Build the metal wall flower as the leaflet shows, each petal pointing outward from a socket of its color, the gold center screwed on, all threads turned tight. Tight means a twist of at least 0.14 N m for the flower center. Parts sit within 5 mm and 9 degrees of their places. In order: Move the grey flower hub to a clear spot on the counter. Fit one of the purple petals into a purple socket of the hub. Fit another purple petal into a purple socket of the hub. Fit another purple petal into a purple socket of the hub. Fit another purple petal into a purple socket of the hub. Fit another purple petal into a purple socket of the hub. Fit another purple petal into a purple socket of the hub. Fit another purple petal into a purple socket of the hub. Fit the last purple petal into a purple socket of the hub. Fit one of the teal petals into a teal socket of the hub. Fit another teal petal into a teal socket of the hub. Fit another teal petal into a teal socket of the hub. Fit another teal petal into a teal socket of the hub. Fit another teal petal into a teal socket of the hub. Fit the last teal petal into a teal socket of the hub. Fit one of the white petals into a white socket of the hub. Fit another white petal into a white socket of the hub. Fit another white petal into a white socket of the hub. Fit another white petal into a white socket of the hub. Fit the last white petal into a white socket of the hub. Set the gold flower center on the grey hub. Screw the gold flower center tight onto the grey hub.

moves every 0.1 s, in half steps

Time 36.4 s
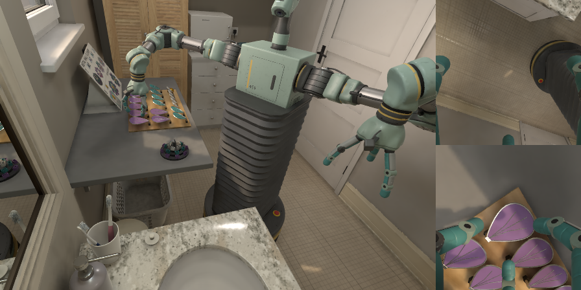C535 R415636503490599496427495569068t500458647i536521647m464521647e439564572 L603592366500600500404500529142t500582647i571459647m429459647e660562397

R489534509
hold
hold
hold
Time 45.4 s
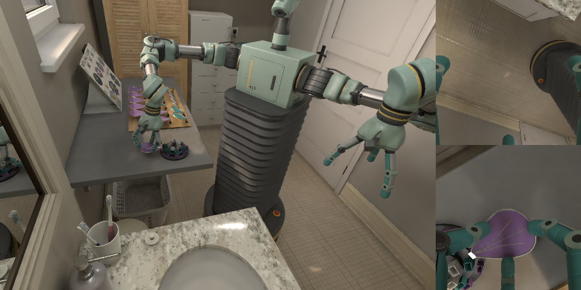C535 R441646449483598493423491563052t500467646i530517646m469517646e437567519 L604592366500600500404500529142t500582647i571459647m429459647e660562397

Rt500505498i490495497m510495497
Rt500498500i498500499m502500499
Rt500493501i504503500m497503501
Rt500492501i505504500m495504501
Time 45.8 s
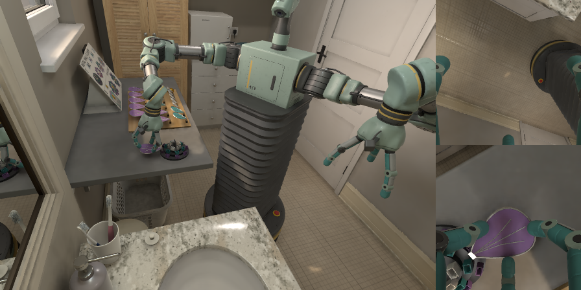C535 R441647449483598493423491563057t500463646i531518646m469518646e437568519 L604592366500600500404500529142t500582647i571459647m429459647e660562397

hold
hold
Rm499500500
R500494503
R504480505
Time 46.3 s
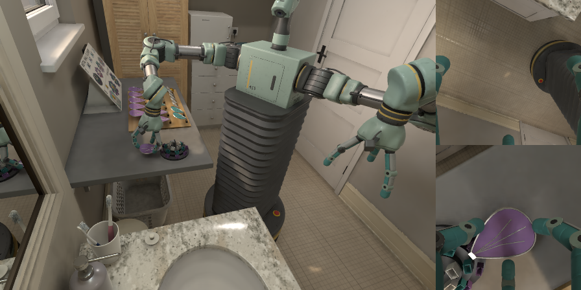C535 R441647449483598493423491563065t500459647i535520646m465520647e437568519 L604592366500600500404500529142t500582647i571459647m429459647e660562397

R505462506
R505436512
R500418521
R485406544502500499500
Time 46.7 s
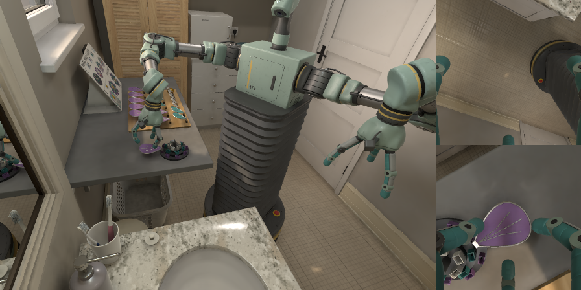C535 R441640450483598493423491563065t500459647i535520646m465520647e437563521 L604592366500600500404500529142t500582647i571459647m429459647e660562397

R471408570502502499500t500499500i501501500m499501500
R453430604502502496500
R438456630502502496500
R430480648502502496500
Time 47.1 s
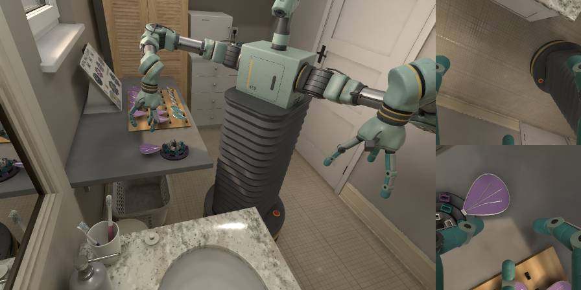C535 R435628463484599494423492564067t500458647i536521646m464521647e436557536 L604592366500600500404500529142t500582647i571459647m429459647e660562397

R428490655502504496500
R428496658502504496500
R428498658503504495500
R428498658503502495500
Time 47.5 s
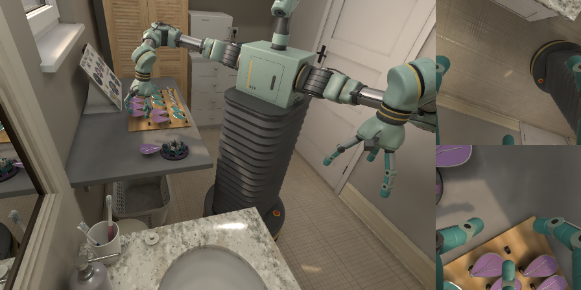C535 R424627487486599495424493565067t500458647i536521646m464521647e437559560 L603592366500600500404500529142t500582647i571459647m429459647e660562397

R429502656503502495500
R431512650502502496500
R436526640502504496500
R446542618
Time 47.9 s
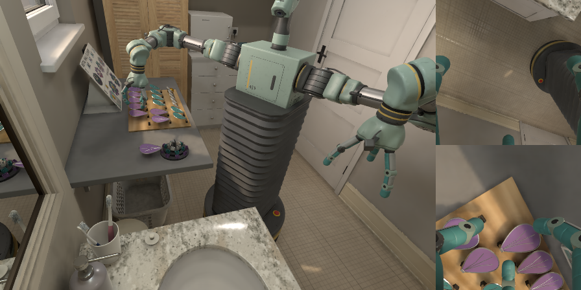C535 R413629511489599495425495566067t500458647i536521646m464521647e442565580 L603592366500600500404500529142t500582647i571459647m429459647e660562397

R456558593
R470564563
R480560535
R490542516
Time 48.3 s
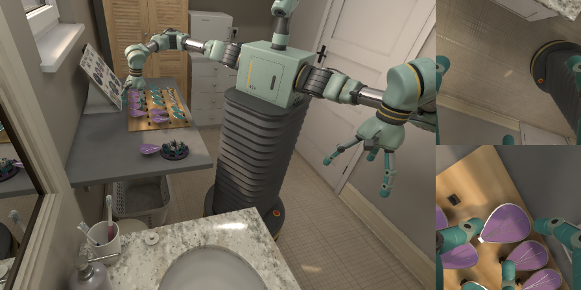C535 R407638523490599496425495566067t500458647i536521646m464521647e446570587 L603592367500600500404500529142t500582647i571459647m429459647e660562397

hold
hold
hold
hold
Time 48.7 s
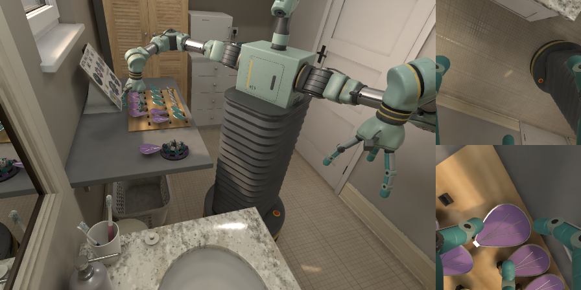C535 R407641523490599496425495566067t500458647i536521646m464521647e446570587 L603592366500600500404500529142t500582647i571459647m429459647e660562397

hold
hold
hold
R503498500
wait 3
R503510500
R503524500
R503532500e495496485
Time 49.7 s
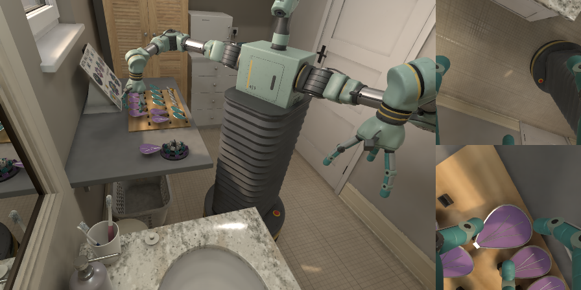C535 R407643523489599496425495566067t500458647i536521646m464521647e445570587 L603592366500600500404500529142t500582647i571459647m429459647e660562397

R501532502
R500524500
R498516501
hold
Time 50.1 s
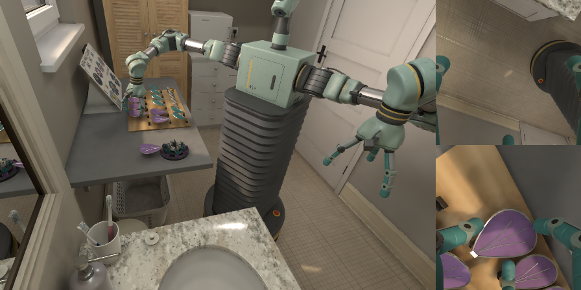C535 R407647523490599496425495566067t500458647i536521646m464521647e445570585 L603592366500600500404500529142t500582647i571459647m429459647e660562397

hold
R501500502
Rt500504500i497498500m504498500
Rt500505500i496497500
Rt500505500m505497500
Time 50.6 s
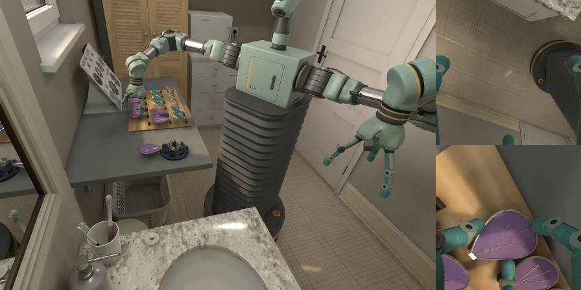C535 R407648523490599496425495566063t500461647i534520646m466520647e445570585 L603592366500600500404500529142t500582647i571459647m429459647e660562397

Rt500501500i500500501m501499500
Rt500504499i495497499m507496498
Rt500505499i493496499m508495498
Rt500506499i492496498m508495498
Rt500506499i493496499m507496499
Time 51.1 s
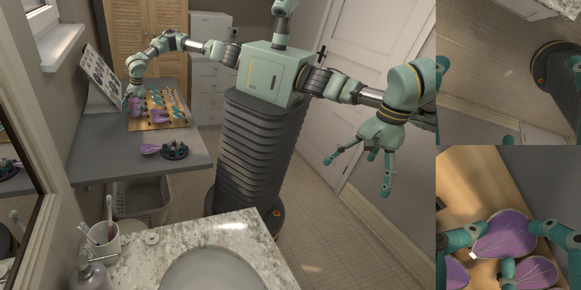C535 R407648523489599496425494566054t500466646i531518646m469518646e445570585 L603592366500600500404500529142t500582647i571459647m429459647e660562397

Rt500505499i492496498m508495498
Rt500504499i491495498m509495498
Rt500505499i490495497m511494497
Rt500506499i489494497m512494497
Rt500507498i487493496m513493496
Rt500508498i486493496m514492496
R504496502498500507500t500509497i485492495m515492495
R507492502496500511500
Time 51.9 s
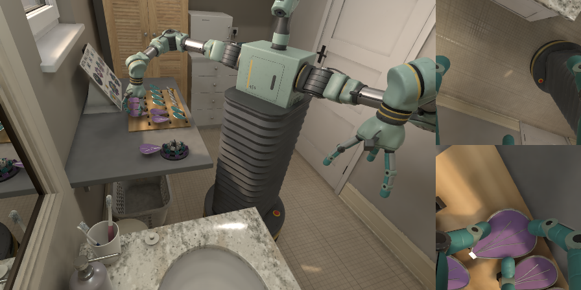C535 R407648523489599496425494566052t500468646i531517646m469517646e445570585 L603592366500600500404500529142t500582647i571459647m429459647e660562397

R507486502495500512500
R505480503
R504474502
R501466502
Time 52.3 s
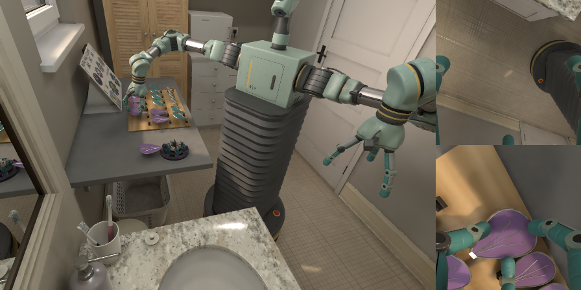C535 R407645523484599494426491566052t500468646i531517646m469517646e447571588 L603592367500600500404500529142t500582647i571459647m429459647e660562397

R501450502
R503432500
R506408495500498500500
R513392481500494500500
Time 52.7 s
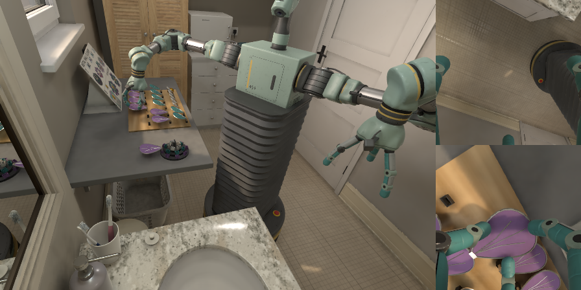C535 R407637523484598494426492566052t500468646i531517646m469517646e447570590 L603592366500600500404500529142t500582647i571459647m429459647e660562397

R532402446502486499500
R555426405502476499500
R575456369502466499500e459448406
R585478350502460499500e456444385
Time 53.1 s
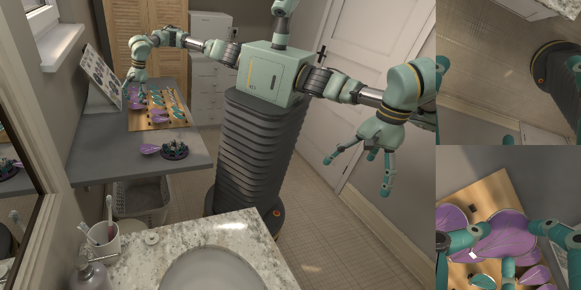C535 R413624511484599493419491558052t500468646i531517646m469517646e444565582 L603592367500600500404500529142t500582647i571459647m429459647e660562397

R589490343502456499500
R591496342500454500500
R592498341500454500500
R592498341497454500500
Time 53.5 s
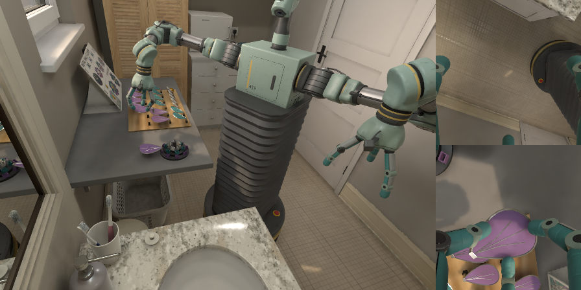C535 R427623486486599491408491537052t500468646i531517646m469517646e438557562 L603592366500600500404500529142t500582647i571459647m429459647e660562397

R592498341497454500500
R592498341497454500500
R592498341497454500500
R591500342498454501500
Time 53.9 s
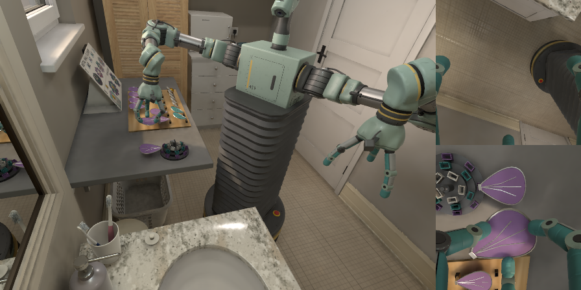C535 R441623461489599487401491514052t500468646i531517646m470517646e436554537 L603592366500600500404500529142t500582647i571459647m429459647e660562397

R588510348498458501500
R579524363497464503500
R561550397497476500500
R539572435497486500500
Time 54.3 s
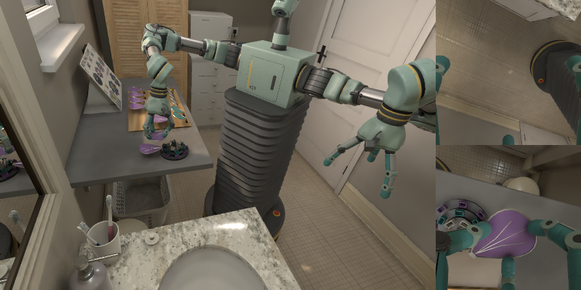C535 R453626438491598485401490494052t500468646i531517646m470517646e440555514 L604592366500600500404500529142t500582647i571459647m429459647e660562397

R521580469
R506572489497496500500
R502548499
hold
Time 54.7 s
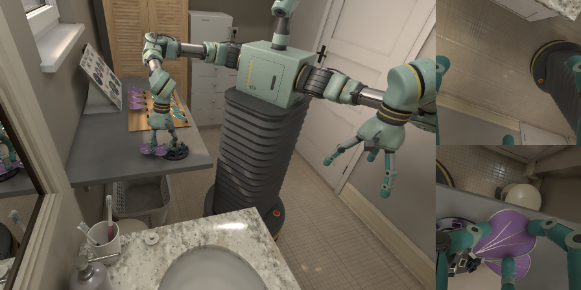C535 R456638434492598484401490491052t500468646i531517646m470517646e441562509 L603592366500600500404500529142t500582647i571459647m429459647e660562397

R501508502
hold
hold
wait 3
R500498506
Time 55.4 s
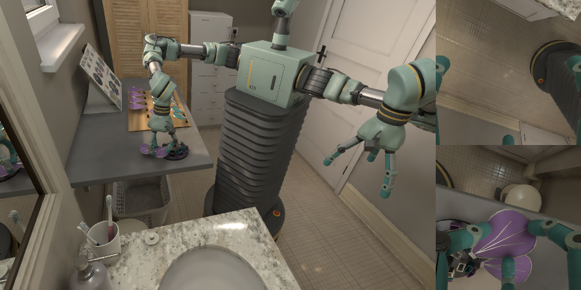C535 R456639434492598484401490490052t500468646i531517646m470517646e441563509 L604592366500600500404500529142t500582647i571459647m429459647e660562397

hold
hold
R498496504
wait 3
R498508504
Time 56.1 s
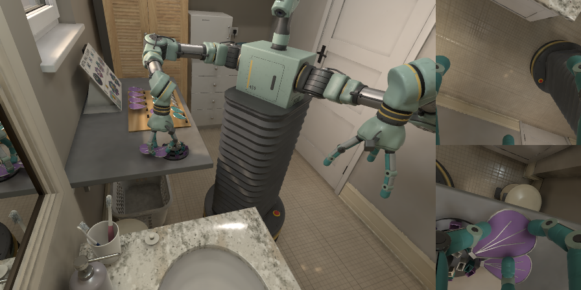C535 R456639434492598484401490490052t500468646i531517646m470517646e441563509 L604592366500600500404500529142t500582647i571459647m429459647e660562397

R497516503500502500500
R497522503
R498520501
R500518503
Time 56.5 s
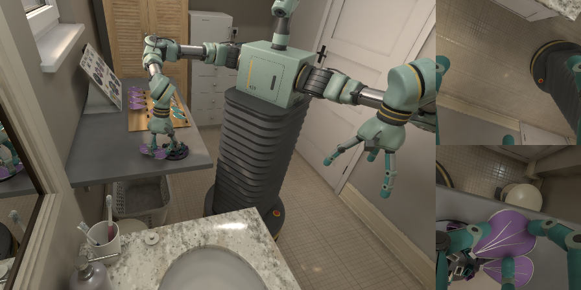C535 R455642434492598484401490491052t500468646i531517646m470517646e441565509 L604592366500600500404500529142t500582647i571459647m429459647e660562397

R500514503
R500512503
R500508503
R500506503
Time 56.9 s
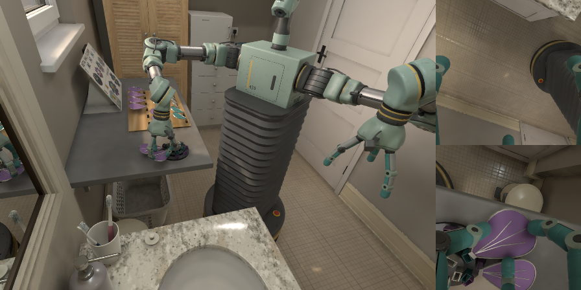C535 R455645434492598484401490491052t500468646i531517646m469517646e441566509 L604592366500600500404500529142t500582647i571459647m429459647e660562397

hold
hold
hold
hold
R501502504
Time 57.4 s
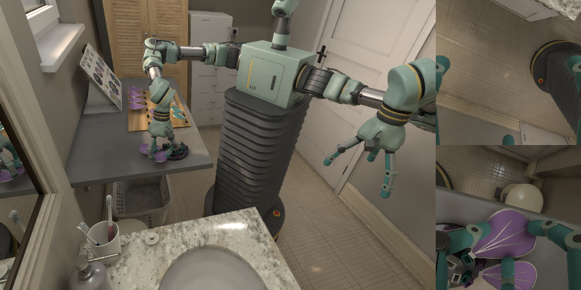C535 R455645434492598484401490491052t500468646i530517646m469517646e441567509 L604592366500600500404500529142t500582647i571459647m429459647e660562397

R501508504
R500510503
R500510503t500509497
Rt500505498i490495497m511495497
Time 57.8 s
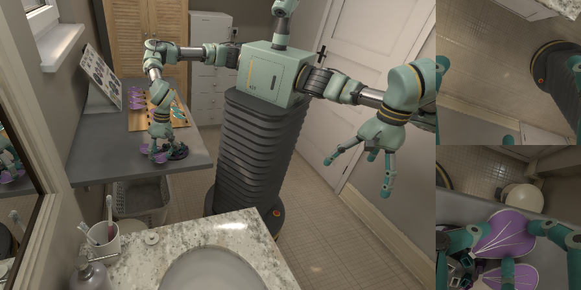C535 R455647434492598484401490491052t500468646i531517646m469517646e441568508 L604592366500600500404500529142t500582647i571459647m429459647e660562397

Rt500498500i498500499m502500499
Rt500492501i504503500m496503500
Rt500491501i505504500
Rm495504501
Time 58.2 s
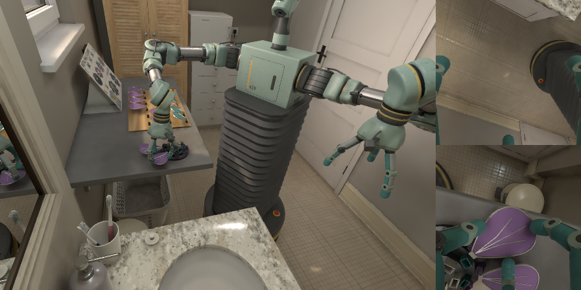C535 R455647434492598484401490491062t500460646i534520646m467519646e441568508 L604592366500600500404500529142t500582647i571459647m429459647e660562397

Rt500498500i502501500m497502500
Rm499501500
R500494503
R502478506
R502458511
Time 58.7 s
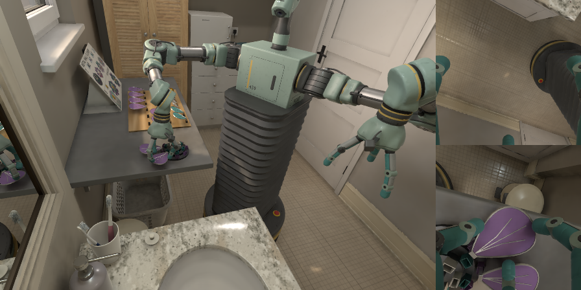C535 R455647434492598484401490491065t500459646i535520646m465520646e441568508 L604592366500600500404500529142t500582647i571459647m429459647e660562397

R500430518
R492412531500502500500
R477402556500506500500
R460408588502514499500t500499500i501501500m499500500
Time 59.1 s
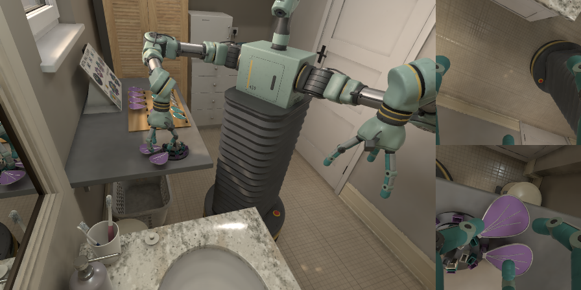C535 R454635438491598484401490492065t500459646i535520646m465520646e440560513 L604592366500600500404500529142t500582647i571459647m429459647e660562397

R442434622502524496500
R427462645503532495500
R420484659503538495500
R417494664503540495500
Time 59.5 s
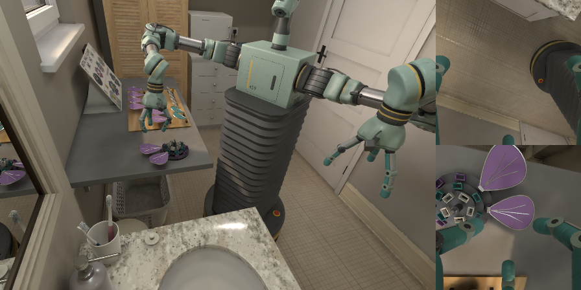C535 R444627458491599486401492506067t500458646i536521646m464520646e436556534 L604592366500600500404500529142t500582647i571459647m429459647e660562397

R417498667505542496500
R418498668505542496500
R418498668503542497500
R418498668503542497500
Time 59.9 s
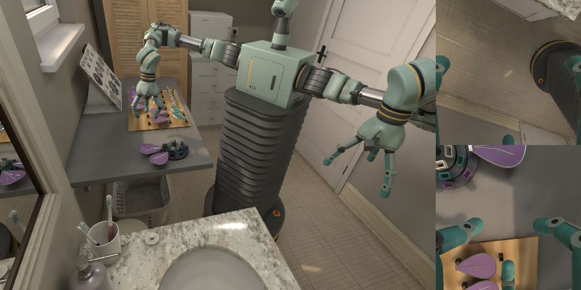C535 R431627484491599489404494528067t500458646i536521646m464520646e437559560 L604592366500600500404500529142t500582647i571459647m429459647e660562397

R417498667503542497500
R417498667503542497500
R418498666504542499500
R418500666504540499500
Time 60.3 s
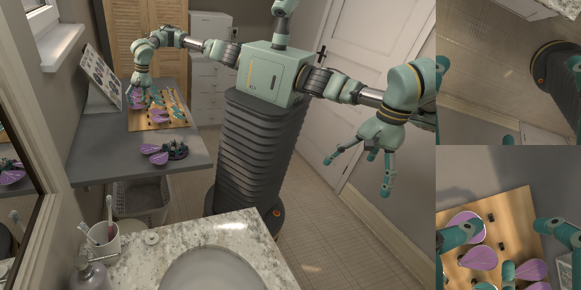C535 R418627509490599492413495549067t500458646i536521646m464520646e443565582 L603592366500600500404500529142t500582647i571459647m429459647e660562397

R422508660504538499500
R425520652503534500500
R437540632503524500500
R447558607503516500500
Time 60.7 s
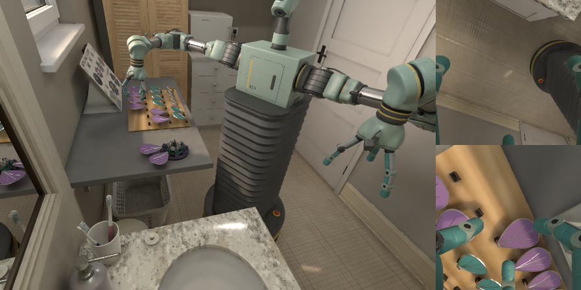C535 R406630533490599495424495564067t500458646i536521646m464520646e451572595 L603592367500600500404500529142t500582647i571459647m429459647e660562397

R463566574
R477564544
R489546520
hold
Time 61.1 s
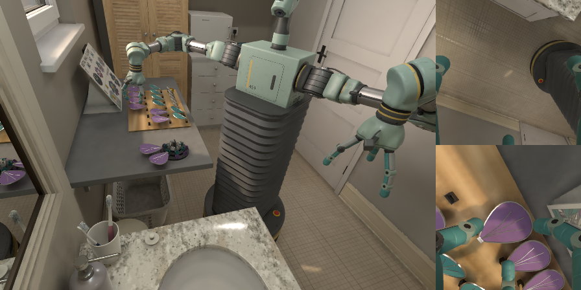C535 R401640543490599497426495567067t500458646i536521646m464520646e453574598 L603592366500600500404500529142t500582647i571459647m429459647e660562397

R500508503498500501500
hold
hold
hold
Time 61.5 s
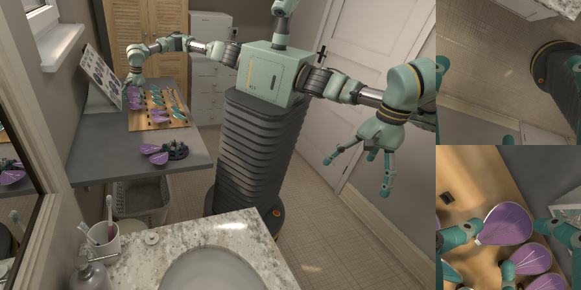C535 R401641543490599496426495567067t500458646i536521646m464520646e453574598 L603592366500600500404500529142t500582647i571459647m429459647e660562397

hold
hold
R502496499
R503496497
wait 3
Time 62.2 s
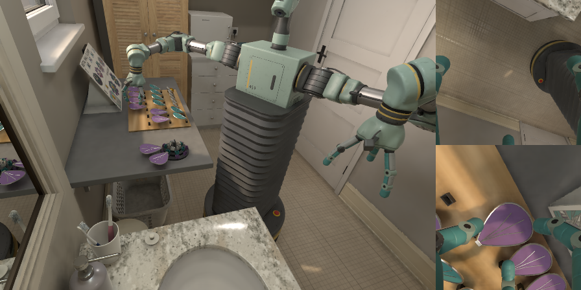C535 R401641542489599496426495567067t500458646i536521646m464520646e453574598 L603592366500600500404500529142t500582647i571459647m429459647e660562397

hold
R500512500
R497526500501500502500
R497534500
R497532500
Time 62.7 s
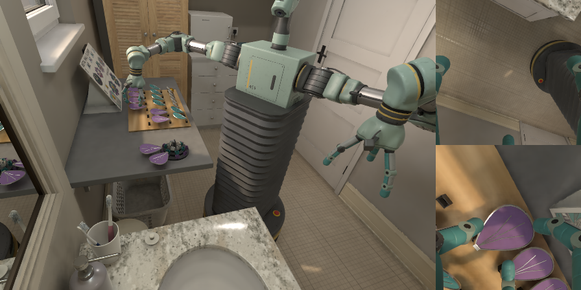C535 R401644542489599497426494567067t500458646i536521646m464520646e452574597 L603592366500600500404500529142t500582647i571459647m429459647e660562397

R498524501
R498516501
R501510502
hold
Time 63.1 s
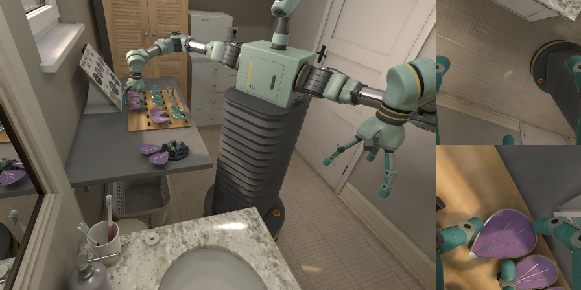C535 R400648542489599497426494567067t500458646i536521646m464520646e452574596 L603592366500600500404500529142t500582647i571459647m429459647e660562397

hold
Rt500504500i497498500m503498500
Rt500505500i496498500m504498500
Ri496498500
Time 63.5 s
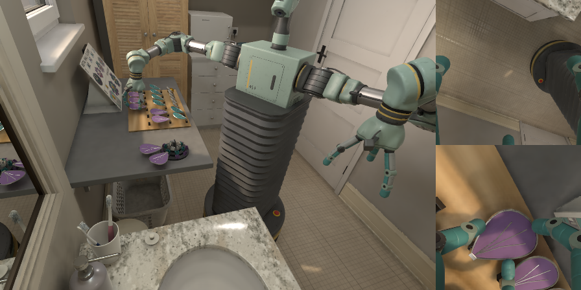C535 R400648542489599497426494567062t500462647i534520646m466519646e452574596 L603592366500600500404500529142t500582647i571459647m429459647e660562397

R501496502t500501500i500499500m501500500
Rt500505499i494496499m506497499
Ri493496499m507496499
Rt500506499i493496499m507496499
Rt500506499i494496499m507496499
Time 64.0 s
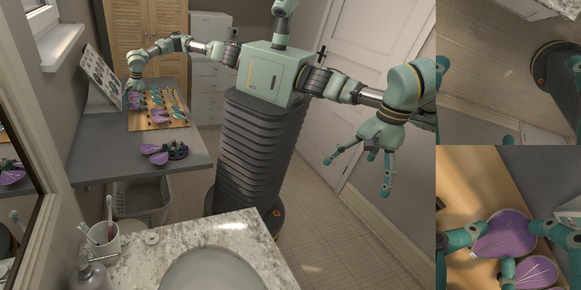C535 R400648542489599497426494567054t500466646i531517646m470518646e452574596 L603592366500600500404500529142t500582647i571459647m429459647e660562397

Rt500505499i492496498m507496498
Rt500504499i491496498m508495498
Rt500505499i490495497m510495497
Rt500506499i489494497m511494497
Rt500507498i487494496m512493496
Rt500508498i486493496m513493496
R504496502497500505500t500509497i485492495m514492495
R505492503495500512500
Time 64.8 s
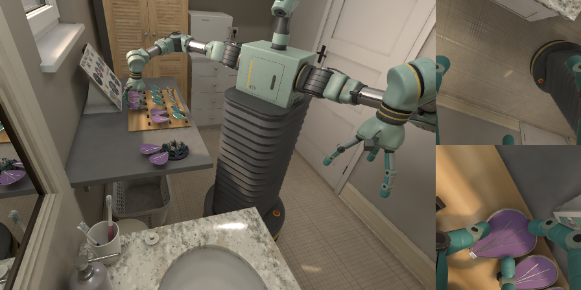C535 R400648542489599497426494567052t500468646i531517646m470517646e452574596 L603592366500600500404500529142t500582647i571459647m429459647e660562397

R505486503
R505482503
R503474500
R503466500
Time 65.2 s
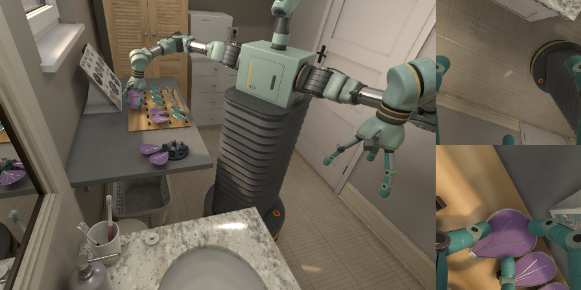C535 R401646543484599495426491567052t500468646i531517646m470517646e454575599 L603592367500600500404500529142t500582647i571459647m429459647e660562397

R503452500
R503436500
R506414498500498500500
R511400488500494500500
